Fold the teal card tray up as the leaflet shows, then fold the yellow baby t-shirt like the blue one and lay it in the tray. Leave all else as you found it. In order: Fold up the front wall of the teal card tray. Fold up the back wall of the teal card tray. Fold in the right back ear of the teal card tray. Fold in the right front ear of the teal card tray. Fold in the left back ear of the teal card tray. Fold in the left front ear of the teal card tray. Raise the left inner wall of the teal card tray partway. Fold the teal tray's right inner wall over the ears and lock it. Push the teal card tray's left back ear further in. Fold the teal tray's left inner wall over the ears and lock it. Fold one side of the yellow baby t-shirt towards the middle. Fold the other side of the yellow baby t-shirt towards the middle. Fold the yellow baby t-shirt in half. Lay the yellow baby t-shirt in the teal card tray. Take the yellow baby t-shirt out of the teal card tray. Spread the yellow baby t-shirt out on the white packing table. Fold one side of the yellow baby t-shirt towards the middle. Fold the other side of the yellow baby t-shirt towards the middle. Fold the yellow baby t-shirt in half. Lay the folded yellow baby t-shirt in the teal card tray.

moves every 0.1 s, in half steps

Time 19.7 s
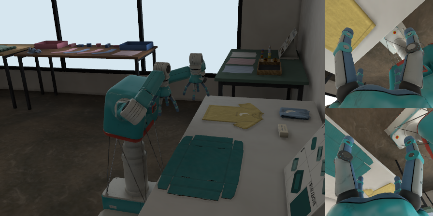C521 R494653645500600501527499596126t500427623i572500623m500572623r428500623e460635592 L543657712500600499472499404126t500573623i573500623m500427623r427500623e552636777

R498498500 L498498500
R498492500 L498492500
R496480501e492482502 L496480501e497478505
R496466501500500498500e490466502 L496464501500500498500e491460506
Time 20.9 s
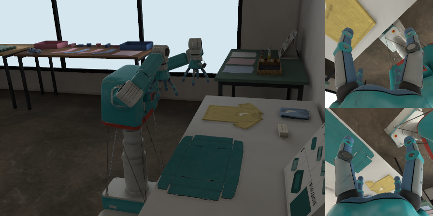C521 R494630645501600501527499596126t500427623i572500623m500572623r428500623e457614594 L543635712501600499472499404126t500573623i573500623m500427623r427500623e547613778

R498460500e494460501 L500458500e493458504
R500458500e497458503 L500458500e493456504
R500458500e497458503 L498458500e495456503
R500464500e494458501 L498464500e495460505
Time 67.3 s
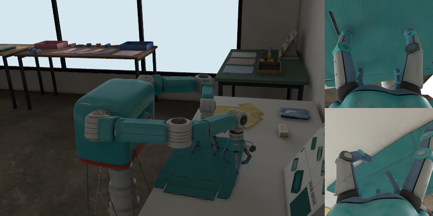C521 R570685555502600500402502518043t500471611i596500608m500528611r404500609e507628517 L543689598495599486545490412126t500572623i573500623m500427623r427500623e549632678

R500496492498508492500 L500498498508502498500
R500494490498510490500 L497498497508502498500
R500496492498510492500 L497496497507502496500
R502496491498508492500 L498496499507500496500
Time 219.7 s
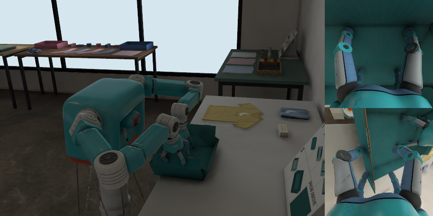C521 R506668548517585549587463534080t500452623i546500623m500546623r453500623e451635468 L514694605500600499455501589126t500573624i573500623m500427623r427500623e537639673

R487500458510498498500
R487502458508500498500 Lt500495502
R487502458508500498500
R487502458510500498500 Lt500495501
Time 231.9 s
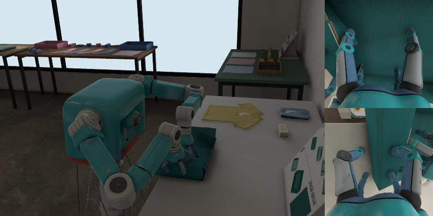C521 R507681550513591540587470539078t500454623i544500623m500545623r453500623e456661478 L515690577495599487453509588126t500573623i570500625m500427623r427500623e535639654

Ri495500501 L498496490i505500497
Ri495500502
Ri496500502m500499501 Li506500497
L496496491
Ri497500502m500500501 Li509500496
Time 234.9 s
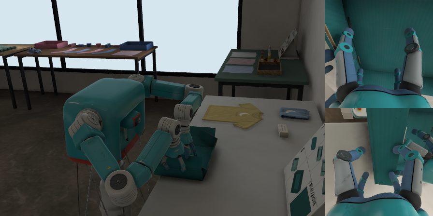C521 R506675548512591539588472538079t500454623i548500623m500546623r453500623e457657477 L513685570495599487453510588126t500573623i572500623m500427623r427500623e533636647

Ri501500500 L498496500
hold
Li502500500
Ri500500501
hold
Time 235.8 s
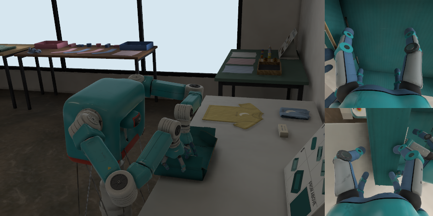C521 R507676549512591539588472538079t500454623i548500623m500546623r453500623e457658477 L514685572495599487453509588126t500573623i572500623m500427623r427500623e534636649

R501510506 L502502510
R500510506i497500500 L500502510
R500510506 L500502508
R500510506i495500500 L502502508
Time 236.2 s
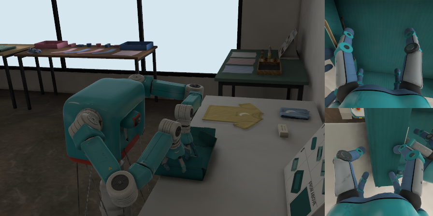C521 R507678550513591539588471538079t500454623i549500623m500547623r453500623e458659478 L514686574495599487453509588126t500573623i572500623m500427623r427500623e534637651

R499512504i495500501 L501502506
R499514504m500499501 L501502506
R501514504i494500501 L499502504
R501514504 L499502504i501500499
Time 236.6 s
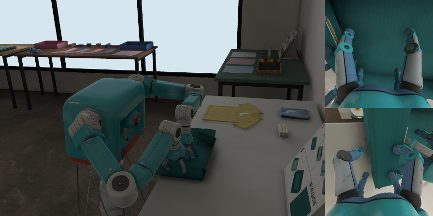C521 R507680551513591540588471538080t500454623i549500623m500547623r453500623e458660478 L515688575495599487453509588126t500573623i571500624m500428623r427500623e534638652

R499516504498500500500 L499500504i502500499
R499518502500500500500i493500501 L501498504m500499500
R499518502 L501498504
R499520502500500500500i492500500 L500498502i504500498
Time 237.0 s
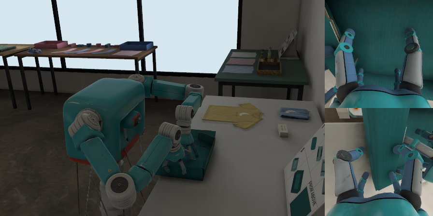C521 R508682551514590541588469537080t500454623i548500624m500547623r453500623e457661478 L515688576495599487453509588126t500573623i570500624m500428624r427500623e535638653

R499520504 L500498502i505500498
R501520504500500500500i492500500 L500498502
R501518504m500498501 Li506500497m500498499
Ri491500500 L498496499i507500497m500497499
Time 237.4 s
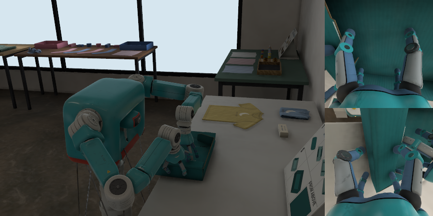C521 R508683552515589543587467537080t500454623i548500623m500547623r453500623e455663478 L515689577496599487453509588126t500573623i570500624m500429624r427500623e535638654

hold
Ri490500500 Li508500497
hold
L501492504i508500497m500498499
Ri489500499 L507490513i508500496m500498498
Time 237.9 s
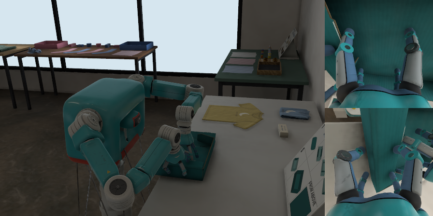C521 R508683552515589543587467537080t500454623i548500623m500547623r453500623e455663479 L516689577496599487453509588126t500573623i573500624m500427623r427500623e535638655

Rm500497501 L515482519502500500500m500499499
Ri489500499 L524472523506500499500i502500498m500501500
L531460515507500496500i497500502
L533454506509500496500i495500502
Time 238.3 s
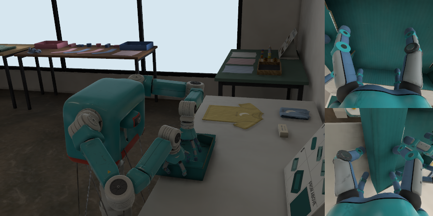C521 R508684552515589543587468537080t500454623i547500623m500547623r453500623e455664479 L520684582497599490453507588126t500573623i577500621m500427623r427500623e536634658

L532456496510500498500
Ri489500499m500496500 L536462489i497500501
L535472485504500499500
L530480486
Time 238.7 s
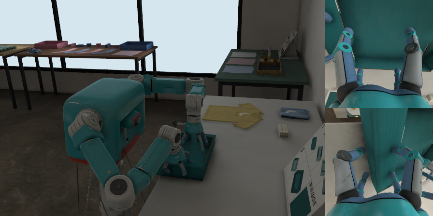C521 R508684552515589543587468537080t500454623i547500623m500547623r453500623e456664479 L527676580498600494453504588126t500573623i573500623m500427623r427500623e536628655

R499506496497500503500m500495500 L518490491
L507494496
hold
Ri490500500 L500498498
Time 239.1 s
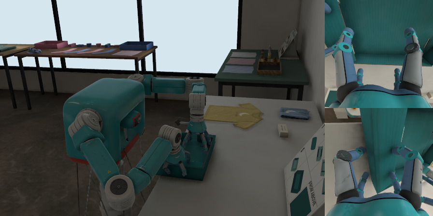C521 R508684552514589543587468537080t500454623i546500623m500547623r453500623e456663479 L530675579498600495453504588126t500573623i573500623m500427623r427500623e535628654

hold
Rm500494500
hold
L500498500
Ri491500500 L505498497
L513500495
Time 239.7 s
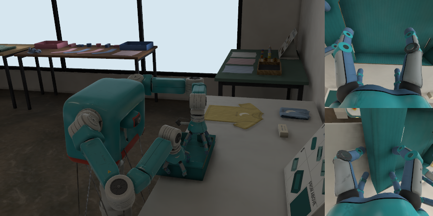C521 R508684552514589543587468537080t500454623i546500623m500547623r453500623e456663479 L531675578498600495453504588126t500573623i573500623m500427623r427500623e535628653

Rm500493500 L520504491
L524508490
L518518491502500500500
L509526496505500497500
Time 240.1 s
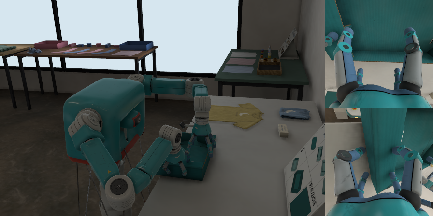C521 R508684552514589543587468537080t500454623i546500623m500547623r453500623e456663479 L536678577498600496453503588126t500573623i573500623m500427623r427500623e535629651

L503530497505502497500
L500530498506502499500
Rm500492499 L498530500504502499500
Ri492500500 L498530500
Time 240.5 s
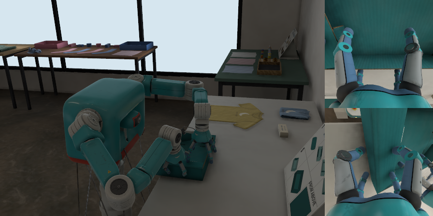C521 R508684552514589543587468537080t500454623i546500623m500547623r453500623e456663479 L536685577500600500455500589126t500573623i573500623m500427623r427500623e534631649

L496530501
L496530501
L496522501
L496514501
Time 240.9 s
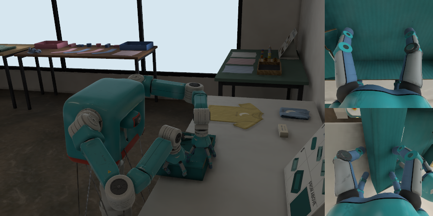C521 R508684552514589543587468537079t500454623i546500623m500546623r453500623e456663479 L535691577500600500455500589126t500573623i573500623m500427623r427500623e534635649

hold
hold
Rm500493500 L500498500
L500502500
Ri493500500 L500508500
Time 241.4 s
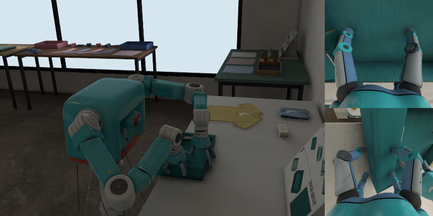C521 R508684552514589543587468537079t500454623i546500623m500546623r453500623e456663479 L535692577500600499455500589126t500573623i573500623m500427623r427500623e534636649

L500512500
L498512500
L498512499
Rm500493500 L496510499
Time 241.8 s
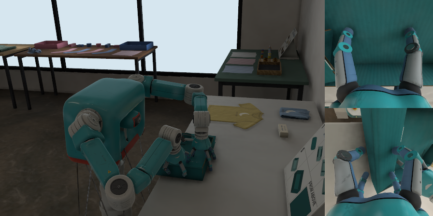C521 R508684552514589543587469537079t500454623i545500623m500546623r453500623e456663479 L535694577500600499455500589126t500573623i573500623m500427623r427500623e534637649

L496510501t500499500r501500500
L496510501
Ri494500500 L496512501m500501501
Lt500498501
Ri495500500 L496510501501500498500i499500501
Lt500497501i498500501
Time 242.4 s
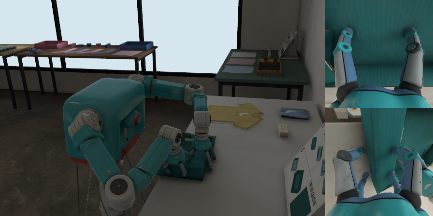C521 R508684552514589543587469537079t500454623i545500623m500546623r453500623e456663479 L536694577499600500455500589126t500574623i574500623m500426623r427500623e534637649

Lm500502501
hold
Lt500497501r501500500
Ri496500500m500494500 L496512501
R498500499m500494501 Lm500503501
R498498499i496500501 Li497500501
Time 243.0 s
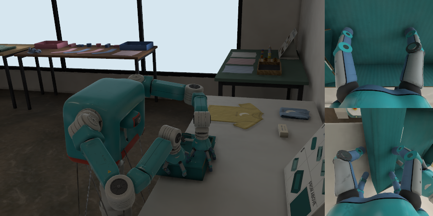C521 R508684552514590542588469537078t500454623i544500623m500545623r453500623e456663479 L535694577499600500455500589126t500574623i574500623m500427623r427500623e534637649

R500496498
R500494498i498500500m500495500 Lt500496502r501500501
R500494498i499500500
R498494499i500500499m500497499 Lm500503501
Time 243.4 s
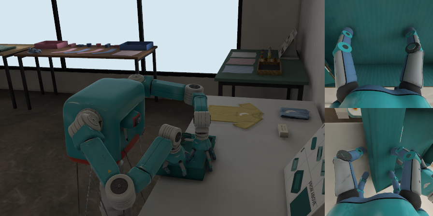C521 R508683552514590542588469537076t500454623i543500624m500543624r453500623e456663479 L535694577499600500455500589126t500574623i574500623m500427623r427500623e534637649

Ri501500499m500498499
Ri502500499 Li496500502
R500500500i503500500m500499500 Lt500495502
Ri503500500m500499500
Rm500500501 L496516501
Rm500501500 L496518501
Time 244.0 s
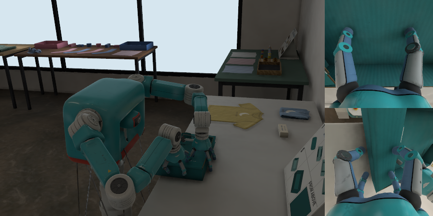C521 R508683552514590542588469537077t500454623i546500623m500544623r453500623e456662479 L535694577499600500455499589126t500573623i573500623m500428623r427500623e534637649

L496520501
Rm500501500 L496522501i495500502
Rm500502500 L496524501
Lt500494502
hold
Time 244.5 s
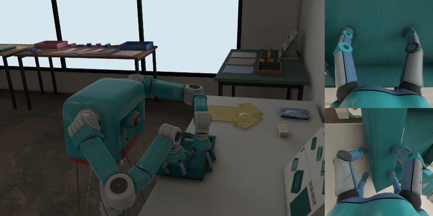C521 R507683552514590542588469537078t500454623i546500623m500546623r453500623e456662479 L535694577498600500455499589126t500574623i573500623m500427623r427500623e534637649

hold
Rm500502500
Rm500502501
Lt500493502
Li494500502
Rt500501500i499500500r501500500
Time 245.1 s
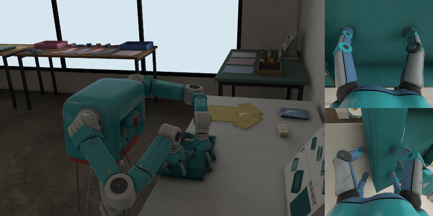C521 R507683552514590542588469537080t500454623i546500623m500548623r453500623e456663479 L535694577498600500455499589126t500574622i573500623m500427623r427500623e534637649

R501502504506500499500t500509500i491500500m500491500r509500500e493516504
R504508509516500496500t500512500i488500500m500489500r512500500 Lr502500501
R502514510t500512500i488500500m500489499r512500500 Lt500492503m500502502
R501514506496500501500t500502500i489500500m500488499r505500500
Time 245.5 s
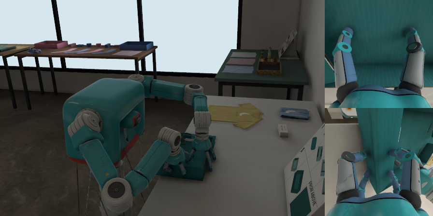C521 R508684553515587547587465535063t500464623i539500623m500540623r464500623e454666479 L535694577498600500455499589126t500574622i573500623m500427623r427500623e534637649

R503512503484500504500t500498500i495500500m500493500r505500500 Li493500503
R503512503479500507500i499500500m500495500r499500500
R503514503477500508500t500507499i490500498m500491498r509500498 Lm500503501
R500516502477500508500 Lt500491504
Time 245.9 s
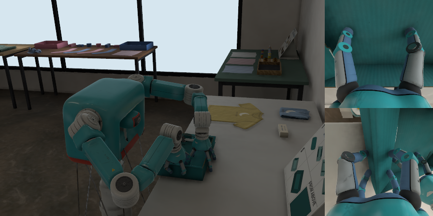C521 R508686554512593534588474540058t500464623i536500623m500536623r466500622e460663481 L535694577498600500455499589126t500574623i573500623m500427623r427500623e534637649

R500516498478500510500
R500514498478500510500 Lr503500501
R501510498483500506500t500503499 Lt500491503i493500503m500503501
hold
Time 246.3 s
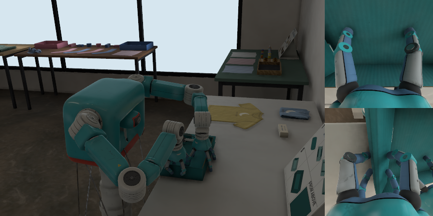C521 R508688553507597522589483542050t500469622i531500622m500532622r471500621e466660484 L535694577498600500455499589126t500573623i573500623m500427623r427500623e534637649

Li492500503m500504501
R500504498
hold
hold
R500506498487500505500e518482506 Lt500490503
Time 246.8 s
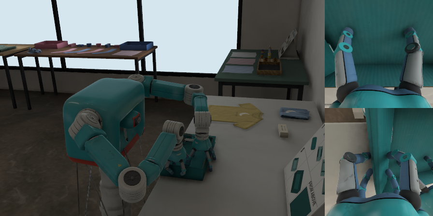C521 R508688553508597522589484542049t500469622i531500622m500532622r471500621e466660485 L535694577498600500455499589126t500573623i573500623m500427623r427500623e534637649

R500508498475500508500e536460512
R499508496471500509500e541450515
R499508494471502509500e537454515
R499508494475502508500e531460517 Lt500490503i491500503
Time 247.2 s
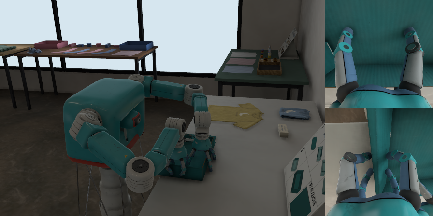C521 R508689553502600504590497544047t500470622i529500622m500530622r473500621e474651488 L535694577498600500455499589126t500573623i573500623m500427623r427500623e534637649

R499506494483500506500e522470513
R498504492491500504500
hold
hold
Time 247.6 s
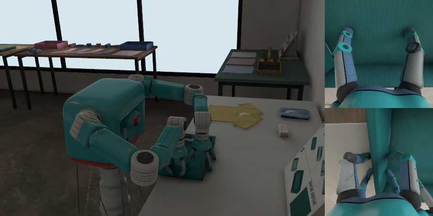C521 R508690552499600496590502544047t500470622i529500622m500530622r473500621e477647489 L535694577498600500455499589126t500573623i573500623m500427623r427500623e534637649

R500498498500500500500 Lm500504502
hold
Lt500489503
R500500498
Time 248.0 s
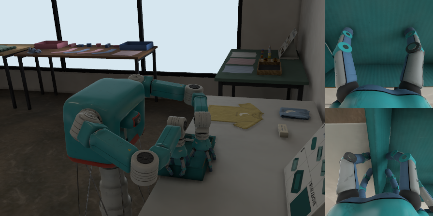C521 R508689552499600497590502544047t500470622i529500622m500530622r473500621e477647489 L535694577498600500455499589126t500573623i573500623m500427623r427500623e534637649

Li490500504
Lt500489504
hold
hold
Li490500503
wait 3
Li489500504m500505502
hold
Lr503500501
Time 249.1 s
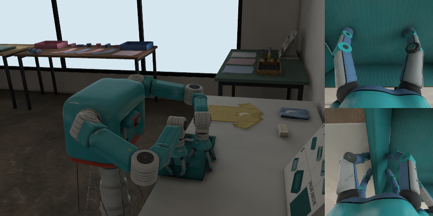C521 R508689552499600497590502544047t500470622i529500622m500530622r473500621e477647489 L535694577498600500455499589126t500573623i573500623m500427623r427500623e534637649

Lt500488504
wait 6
Li488500504
hold
hold
hold
hold
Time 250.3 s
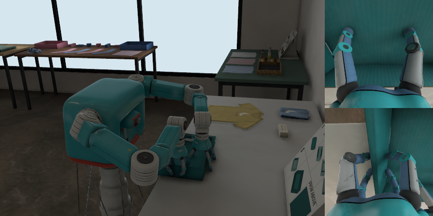C521 R508689552499600497590502544047t500470622i529500622m500530622r473500621e477647489 L535694577498600500455499589126t500573623i573500623m500427623r427500623e534637649

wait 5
Li487500504
hold
Lm500506501
hold
R499500496e499492496 Lr503500502
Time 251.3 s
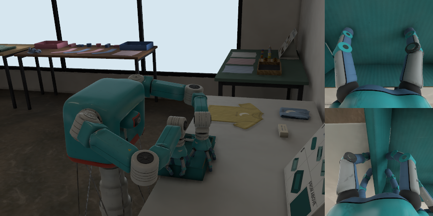C521 R508689552499600497590502544047t500470622i529500622m500530622r473500621e477647489 L535694577498600500455499589126t500573623i573500623m500428623r427500623e534637649

R499502494e499486494 Lm500505502
Re498484492 Lt500489503m500504502
R499502494
R499502494 Lr504500501
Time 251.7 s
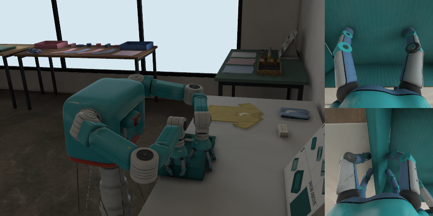C521 R507690552499600497590502544047t500470622i529500622m500530622r473500621e477644489 L535694577498600500455499589126t500573623i573500623m500428623r427500623e534637649

R498502492
Li487500505m500503502
R498504492
Lt500489504
hold
Li487500504
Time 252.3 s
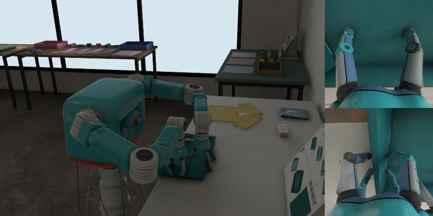C521 R507690552500600497590501544047t500470622i529500622m500530622r473500621e476644488 L535694577498600500455499589126t500573623i573500624m500428624r427500623e534637649

hold
Lm500503501
hold
Lm500502501
hold
hold
Lt500490503
Li487500503
hold
Lm500502501
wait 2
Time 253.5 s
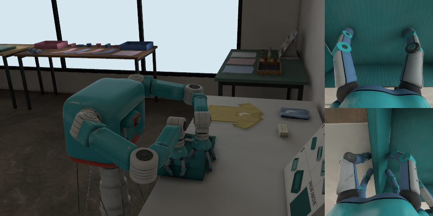C521 R507690552500600497590501544047t500470622i529500622m500530622r473500621e476644488 L535694577498600500455499589126t500573623i573500623m500428623r427500623e533637648

hold
Li487500504
hold
Li488500505
R498504492
Lm500501501
Lt500491503m500501500
hold
Li488500504
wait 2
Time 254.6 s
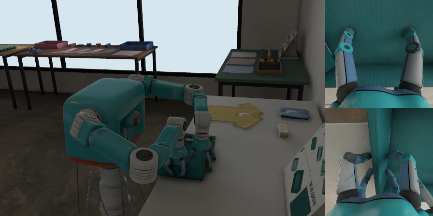C521 R507690552500600497590501544047t500470622i529500622m500530622r473500621e476644488 L535694577498600500455499589126t500573623i572500624m500428623r427500623e534637649

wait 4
Li488500503
hold
Lm500500501
Lt500492503
hold
Li488500504
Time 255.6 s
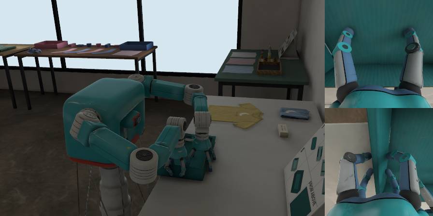C521 R507690552500600497590501544047t500470622i529500622m500530622r473500621e476644488 L535694577498600500455499589126t500573623i573500623m500426623r427500623e533637648

hold
hold
Lm500502500
Li489500504
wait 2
Lm500502501
Rt500511502i494500502m500494502r506500502 Li489500504
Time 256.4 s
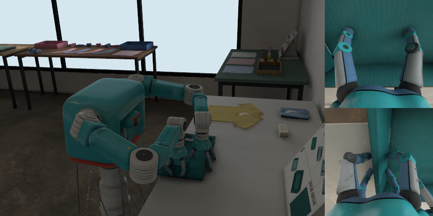C521 R507690552500600497590502544046t500471622i529500622m500530622r473500621e476644488 L535694577498600500455499589126t500573623i573500623m500427623r427500623e533637648

Rt500509504
Rt500510502r507500501
Rt500509499i494500499r507500501 Lt500493502
Ri494499499m499494499r507500501 Li489500504
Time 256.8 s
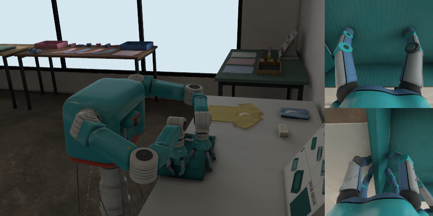C521 R507689552500600497590501544035t500481625i528500624m500529624r480500624e476644488 L535694577498600500455499589126t500573623i573500623m500427623r427500623e533637648

Rt500512496i494499499m499494499r507500500 Lm500503501r504500502
Rt500516494i494499499m499494499r509500499 Lt500493503
hold
Rt500508497r508500497
R499506494t500510495r511500495
Rt500513493 Lm500502502
Rt500516491r513500494
Rt500518489r514500494
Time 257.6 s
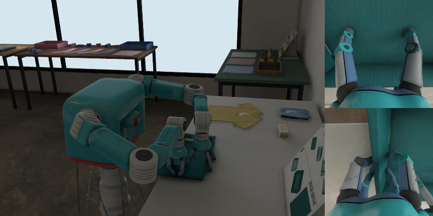C521 R507689552500600498590501544033t500484624i529500625m500530625r484500625e476644488 L535694577498600500455499589126t500573623i572500623m500427623r427500623e534637649

Rt500520487r516500492 Lm500503501
R498504492t500522485r517500491 Lt500494502
Rt500523484i493500499m500493499 Lm500503501
R498502490t500524483i492501498m501492498r518500490 Lm500503501
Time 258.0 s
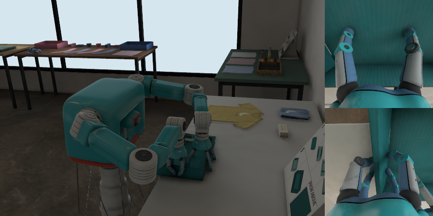C521 R507689551500600498590501544032t500485623i530500625m500531625r485500624e476644487 L535694577498600500455499589126t500573623i572500623m500427623r427500623e534637649

R498500490t500525484i491501498m501491498r518500490 Li490500503
R497498488t500526484i491501498m501491498r518500490
R499498488 Lr504500501
R500496490 Lt500494502
